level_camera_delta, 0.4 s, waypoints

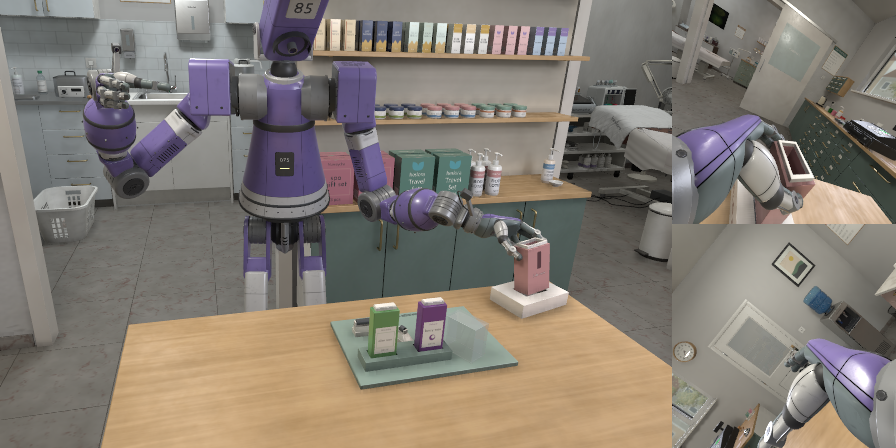R -367 105 1006, 94 4 -35, -35 -3 -94, 96, tips 15 -12 123, 21 106 124, 4 106 125, -13 107 122. L 466 459 1081, 45 43 -78, -88 7 -46, 65, tips 15 -8 124, 24 -88 125, 6 -88 125, -10 -43 55. Base. Camera 1438, 1 35 94, 100 -3 0

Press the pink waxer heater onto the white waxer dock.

R500500500 L496503500504500505485t501484499i499509500m500508499r500500500 B500500500
